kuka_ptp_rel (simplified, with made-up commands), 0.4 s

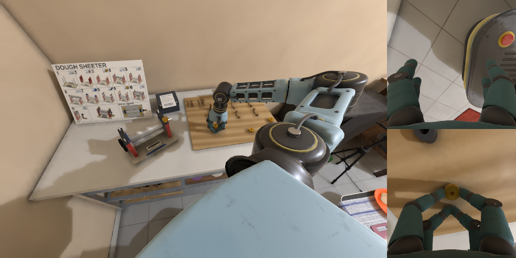R joints 77 100 -98 120 -99 71 -18, 329 -434 825, 0 0 -100, -77 -64 0, 18, tips 18 -16 130, 19 19 131, -19 4 131, -19 -6 131. L joints -13 22 -45 43 -163 18 -57, 92 290 374, 0 0 -100, 0 -100 0, 112, tips 19 66 131, 19 -66 131, -19 -66 131, -19 66 131. Torso joints 661. Base. Head -44 52. Camera 105 -54 1355, 44 -43 -78, -70 -72 0

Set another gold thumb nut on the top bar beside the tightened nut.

R: PTP_REL {A1 1.98, A2 -3.64, A3 3.72, A4 -0.04, A5 2.16, A6 5.38, A7 -9.65}
R: GRIP(3.8)
L: PTP_REL {A1 0.04, A2 -0.01, A3 -0.05, A4 -0.07, A5 0.10, A6 -0.03, A7 -0.06}
